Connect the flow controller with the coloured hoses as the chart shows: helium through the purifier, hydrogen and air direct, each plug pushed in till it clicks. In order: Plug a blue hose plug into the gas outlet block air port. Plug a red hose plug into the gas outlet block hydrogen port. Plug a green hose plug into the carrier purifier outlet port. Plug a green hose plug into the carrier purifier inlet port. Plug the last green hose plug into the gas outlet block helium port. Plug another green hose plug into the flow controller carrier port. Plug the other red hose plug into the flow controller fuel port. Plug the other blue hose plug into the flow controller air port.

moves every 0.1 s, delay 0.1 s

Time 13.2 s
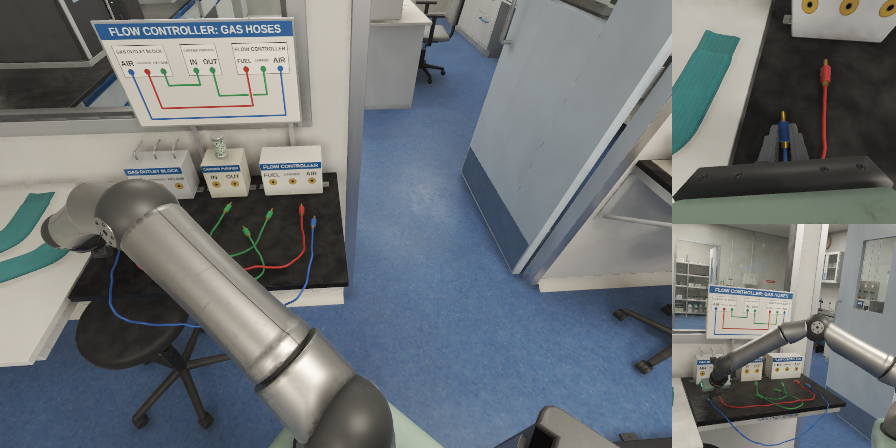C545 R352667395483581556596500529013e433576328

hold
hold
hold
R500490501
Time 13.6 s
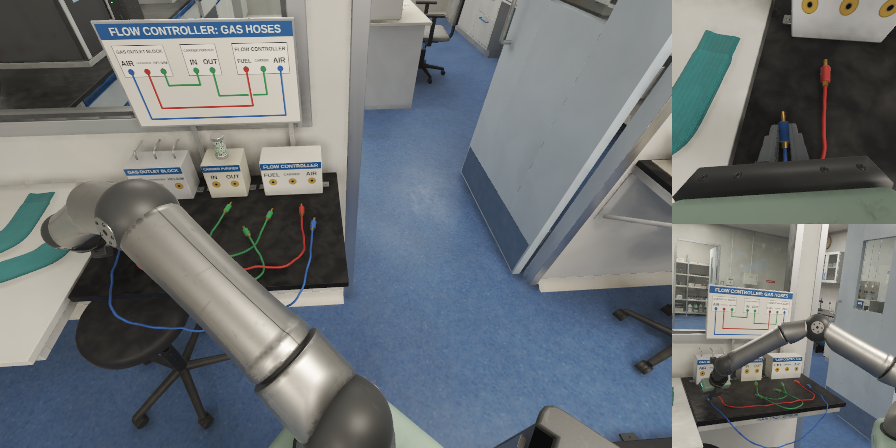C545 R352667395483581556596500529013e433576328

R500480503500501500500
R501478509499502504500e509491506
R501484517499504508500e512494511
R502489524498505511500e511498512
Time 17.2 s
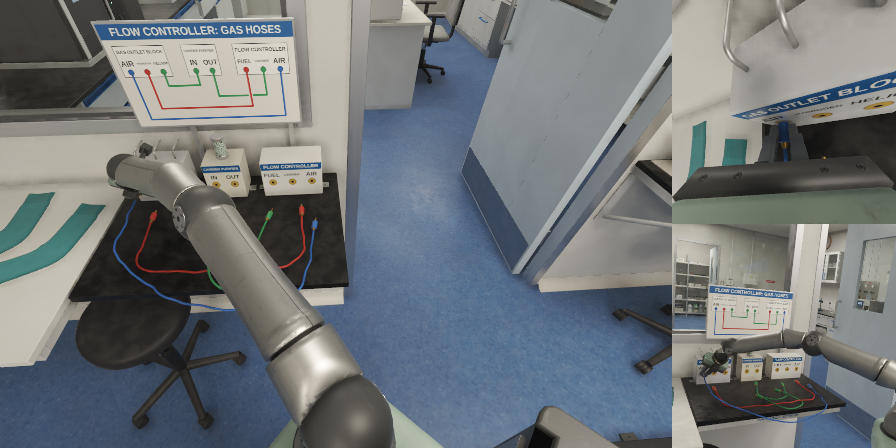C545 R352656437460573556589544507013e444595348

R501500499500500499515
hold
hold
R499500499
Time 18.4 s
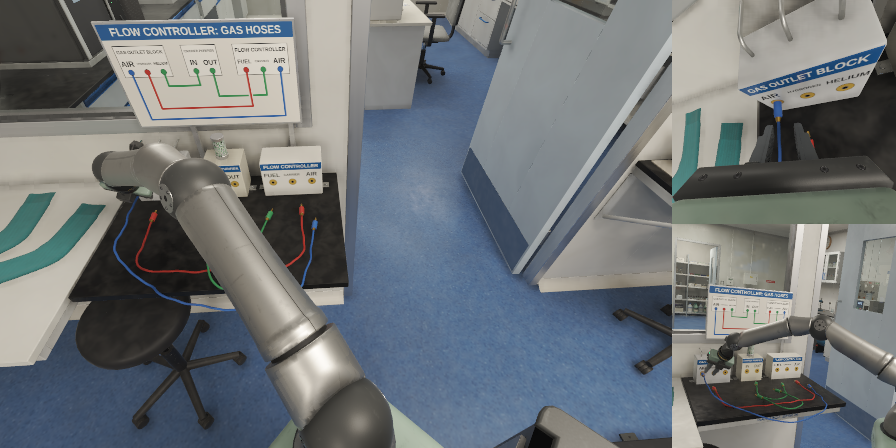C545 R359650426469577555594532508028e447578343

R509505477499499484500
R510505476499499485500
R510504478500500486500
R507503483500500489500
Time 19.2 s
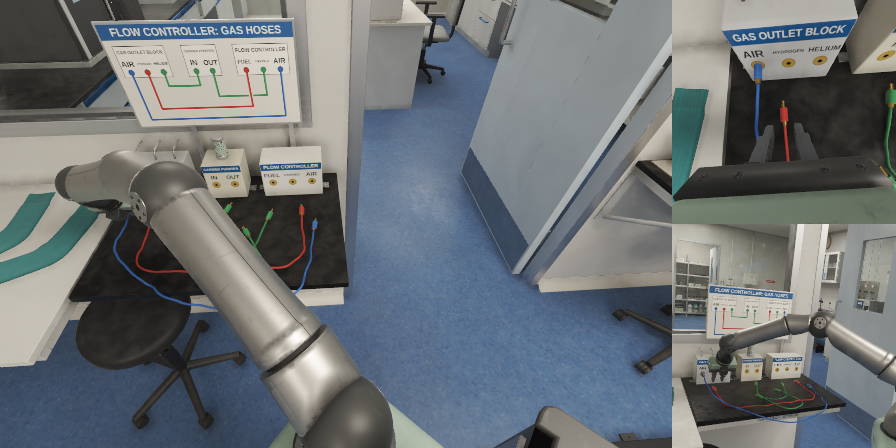C545 R365653411495584554600500509028e441574336

hold
R500510506
R499520512501500500500
R498527517
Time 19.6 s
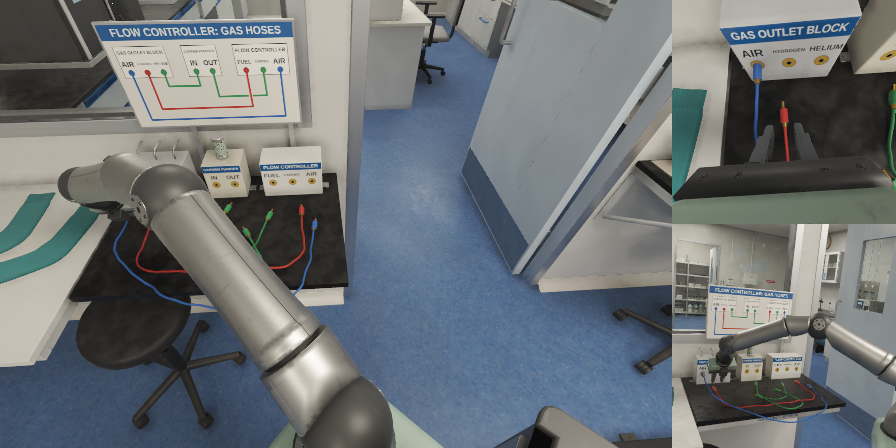C545 R364656413495584554600500509028e441576336

R498527518501500500500
R499523516
R499516510
R500507505
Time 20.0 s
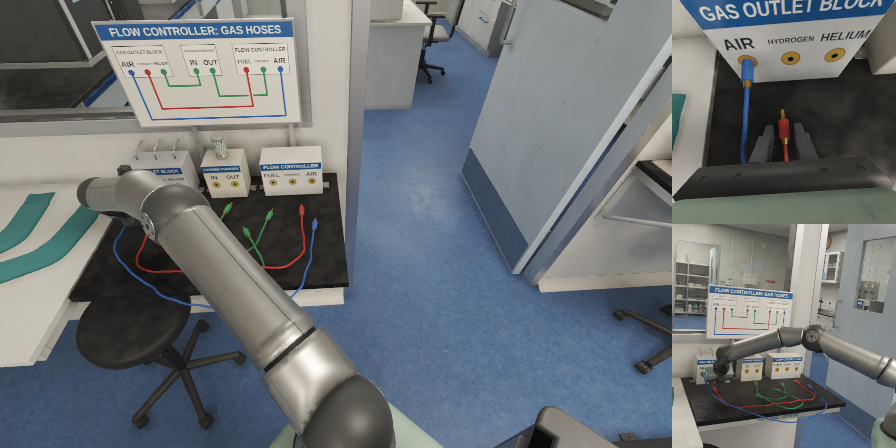C545 R364666420495583555600500509028e438587339

hold
hold
R500500500500500500472
hold
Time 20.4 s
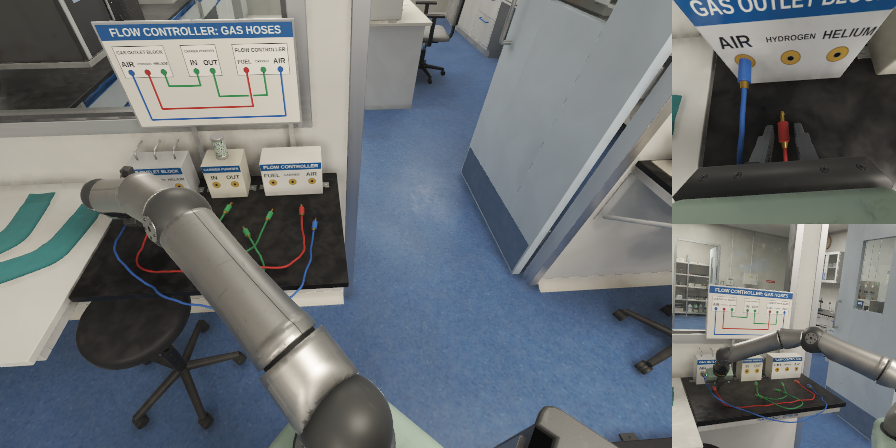C545 R364667421495583555600500509027e437589340

hold
hold
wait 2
R500491500
R500482501
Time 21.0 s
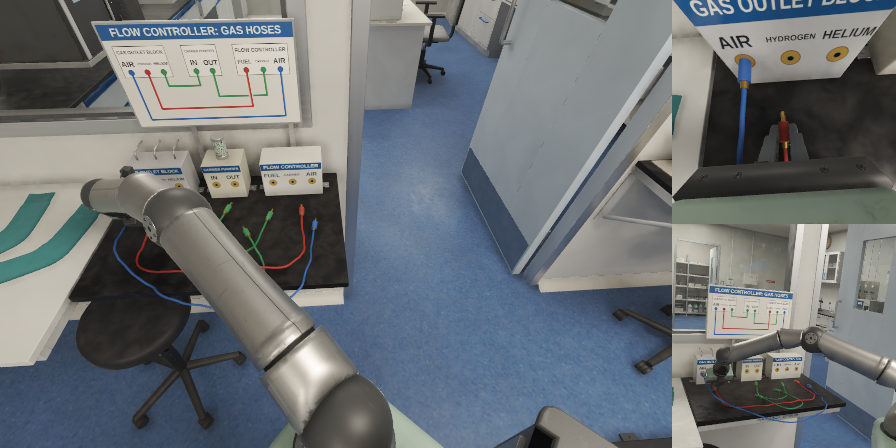C545 R364667421495583555600500509013e437589340

R502477504500500504500
R505479507499501508500
R507484508499502511500
R506491510499501512500
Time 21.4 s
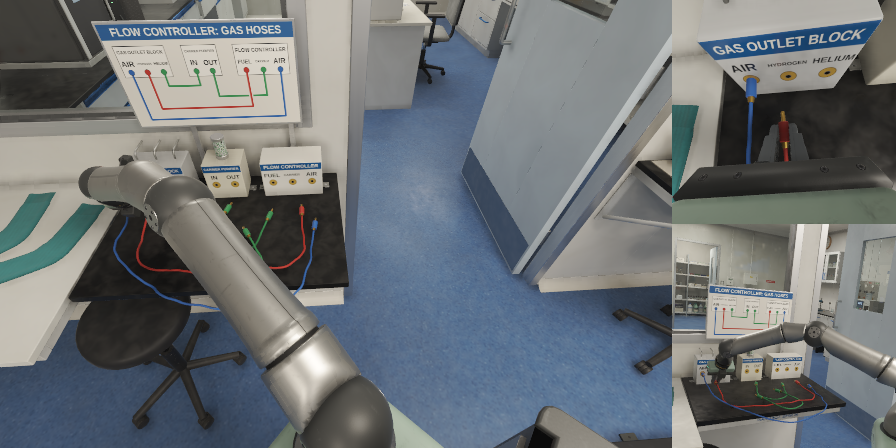C545 R364660422491583555599504509013e441583341

R504496512499501509500
R502497513e509506510
R501499509500500501500e505507507
hold
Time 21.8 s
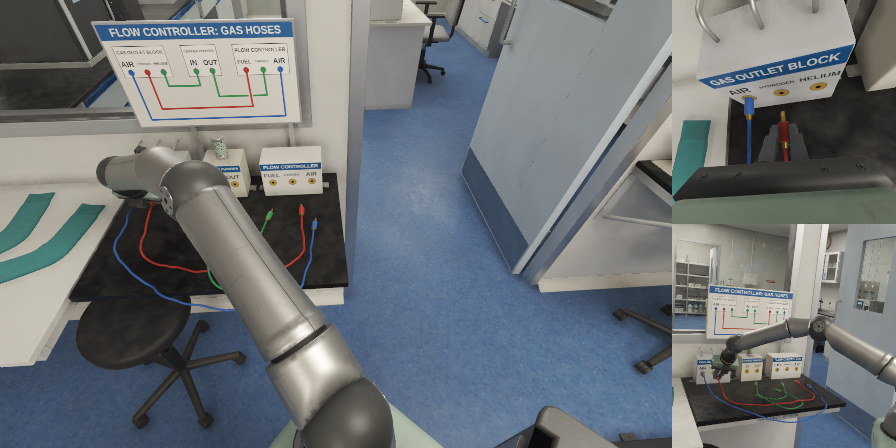C545 R367656427481582555598518507013e447580344

hold
hold
R498500505
R498500511
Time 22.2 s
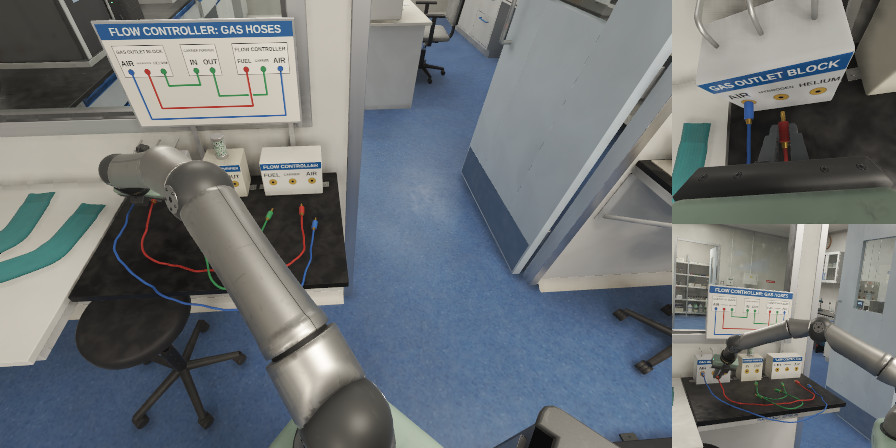C545 R367655429480581555598519507013e447580345

R499500512
R499500511
R499500510
R499501510
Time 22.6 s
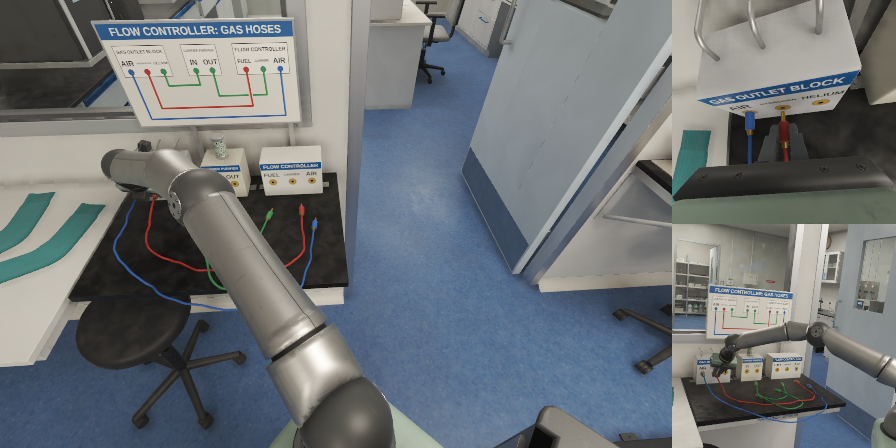C545 R366655433480582555598519507013e446586346

R499499510
R498500512
R498500514
R498500514
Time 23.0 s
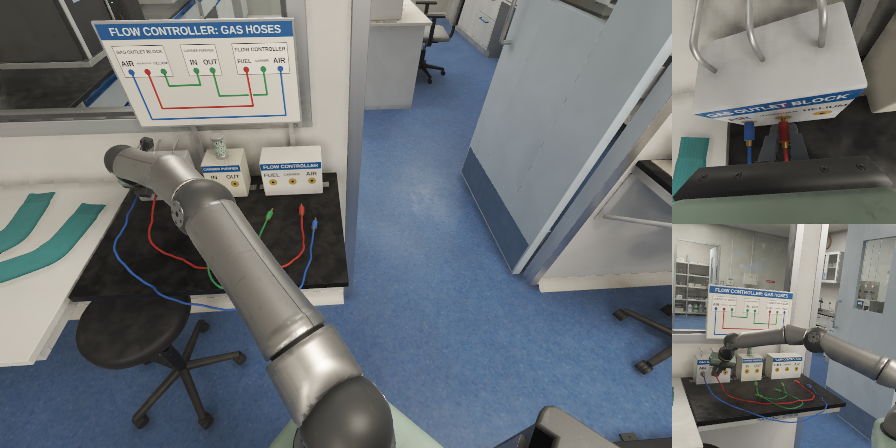C545 R366655437481582554598518506013e445592348

R499500513
hold
R499500506
R499500503
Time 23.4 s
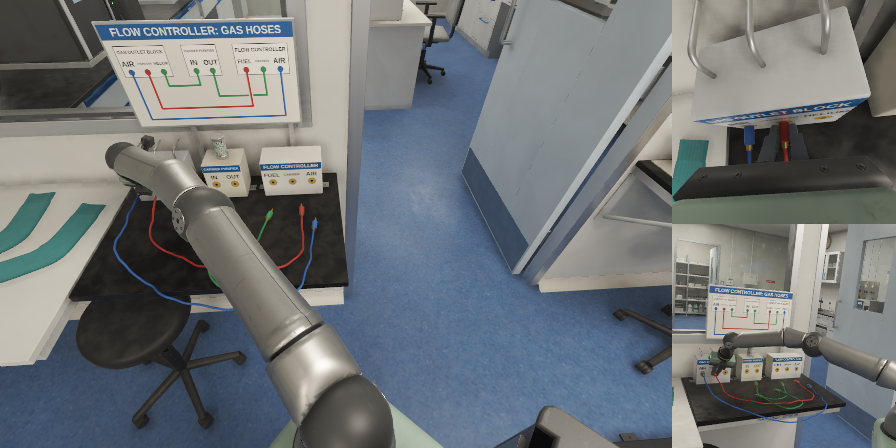C545 R366655439481583553598518506013e443596348

R500500500
R500500499
R500500498
hold
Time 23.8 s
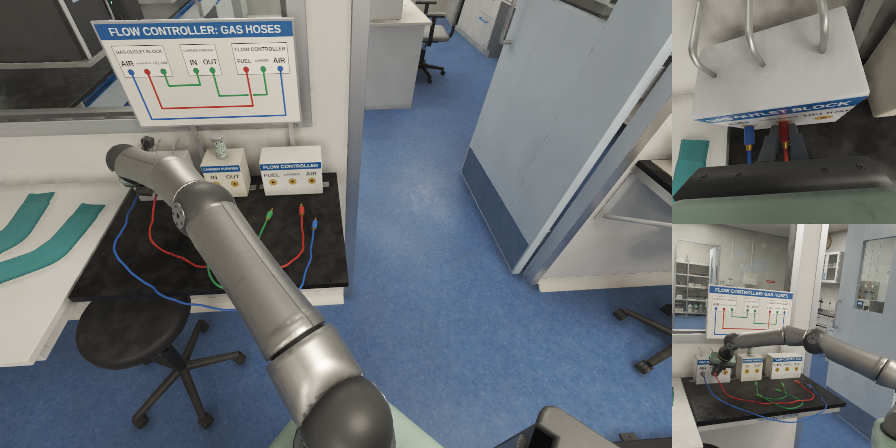C545 R366655438480582554598519507013e445592348

hold
R500500498500500500515
hold
hold
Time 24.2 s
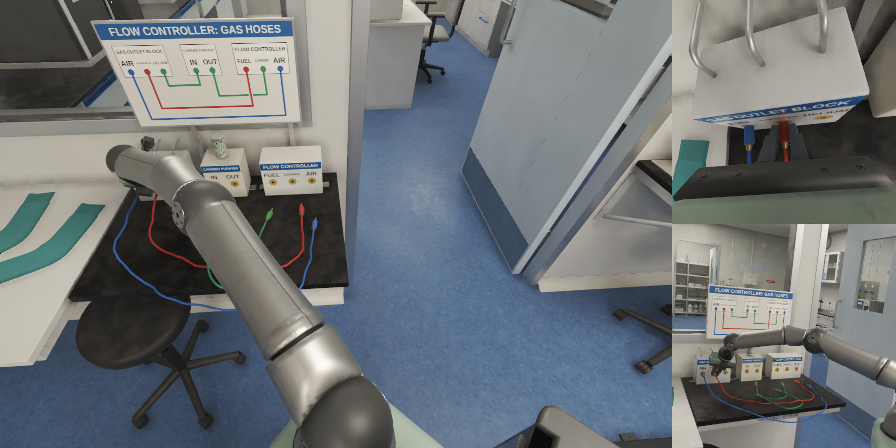C545 R366656438480581555598519507013e445592348

R500499500
R500498499
R502490494
R508482488499500500500
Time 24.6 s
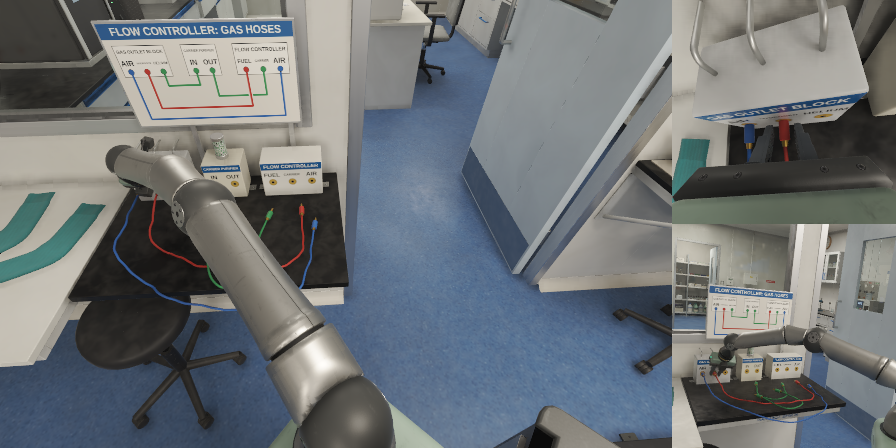C545 R366655438480581555598519507028e445591347

R522481485497503498500
R535485486495506496500
R546491488493508495500
R552496490491509494500
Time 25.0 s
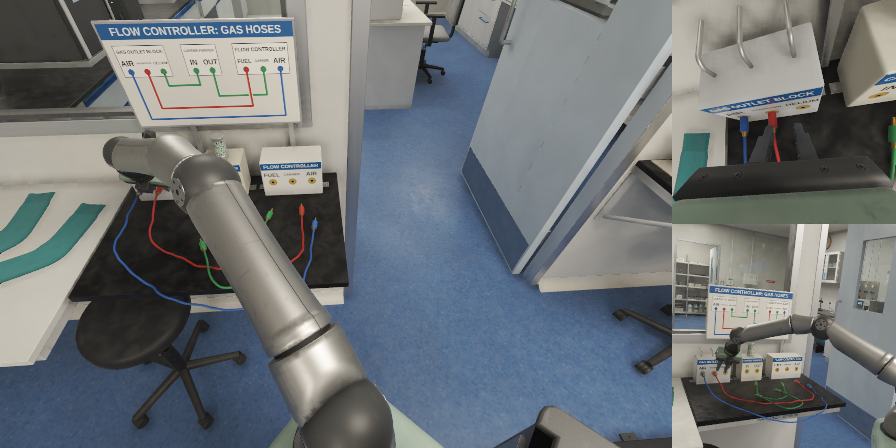C545 R375648432485584553599516502028e452576346

R554501491490510493500e524481503
R552504492490511493500e522486504
R551509492492509494500e521486503
R549513492494506495500
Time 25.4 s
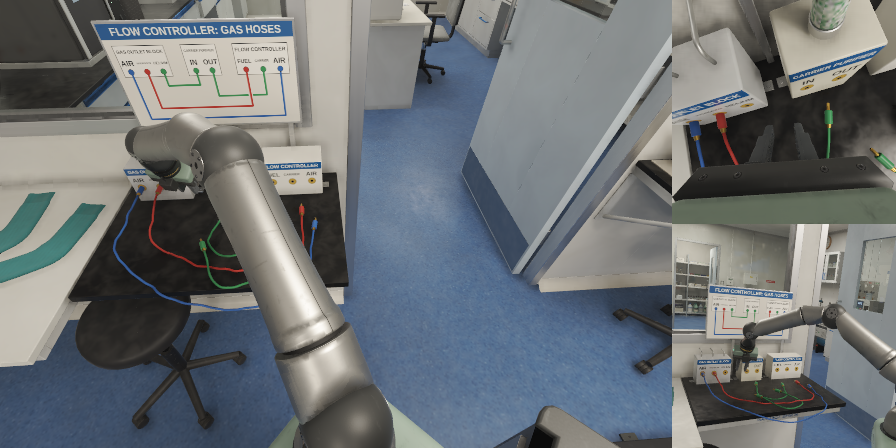C545 R398647428500591542599507486028e462566346

R539513494496505497500
R526510496497504498500
R512505498
R504502499499500499500
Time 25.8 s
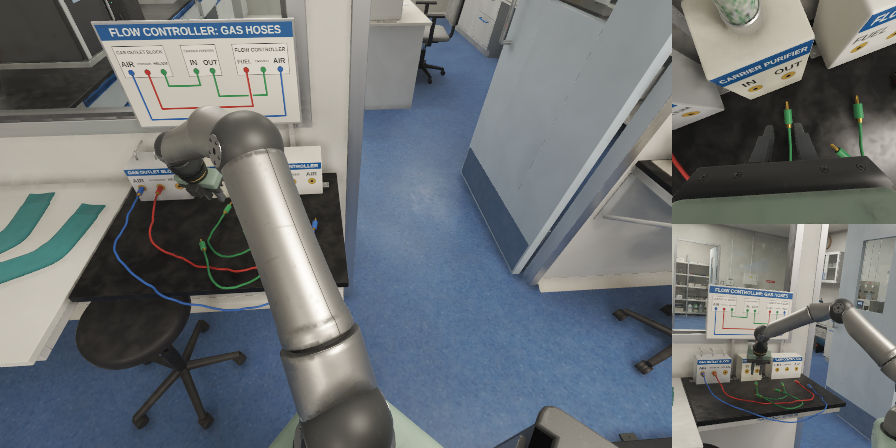C545 R415653425507593536598501478028e469561346

hold
hold
R500509503
R500519506
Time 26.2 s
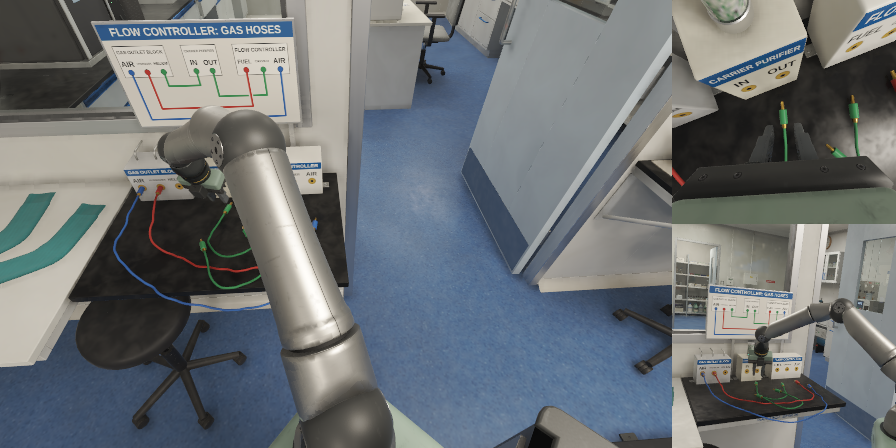C545 R416653425508593535598500478028e469561346

R501527509
R502527510
R502522509
R501515505
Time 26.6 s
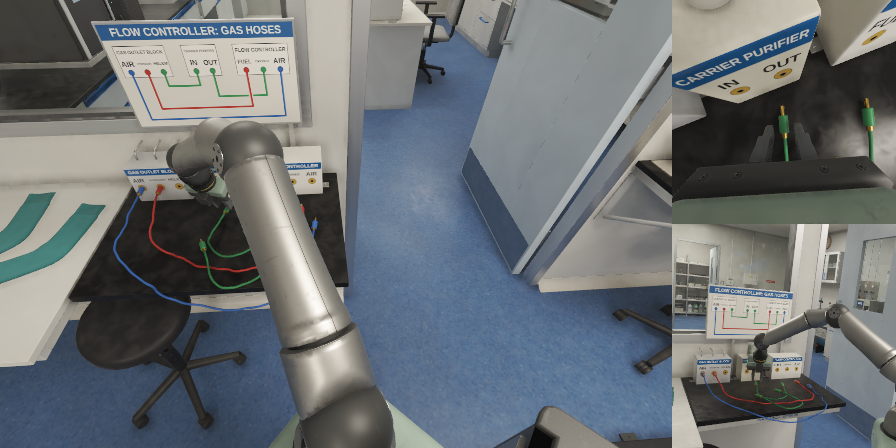C545 R416662428508593535598499478028e467567350

R501507502
R500502501
hold
R500500500500500500472
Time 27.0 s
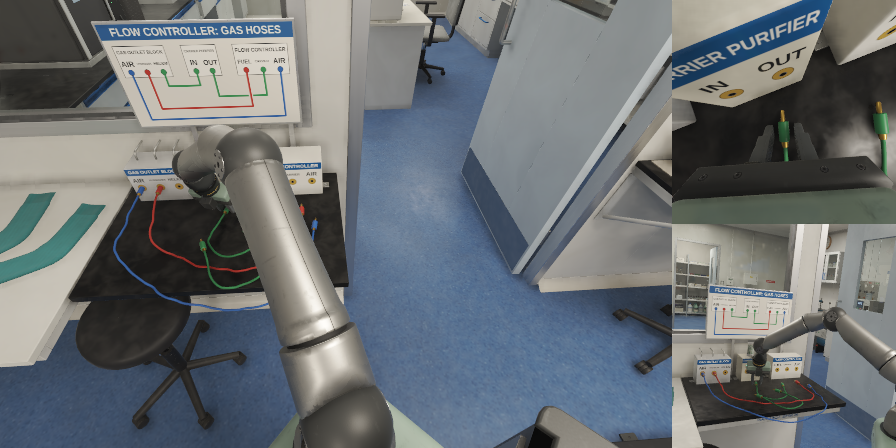C545 R417668430508593535598500478028e467570351

hold
hold
hold
hold
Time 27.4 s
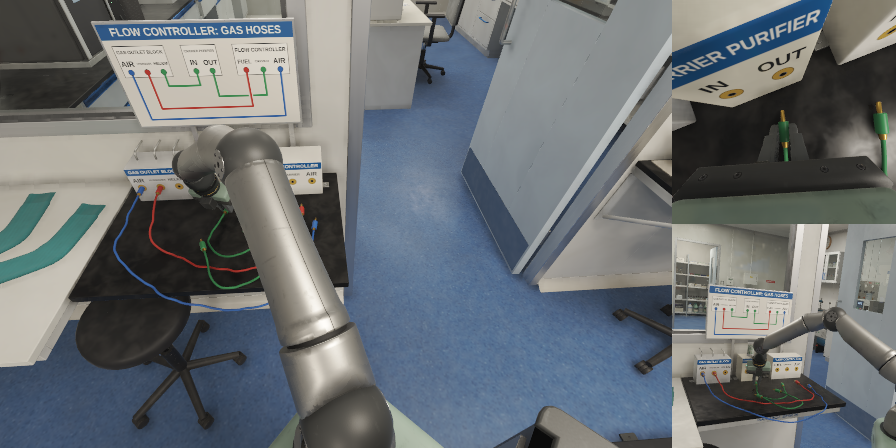C545 R417668430508593535598500478013e467570351

hold
R501488500
R502477500500499500500e510490498
R505476501499494500500e515488499
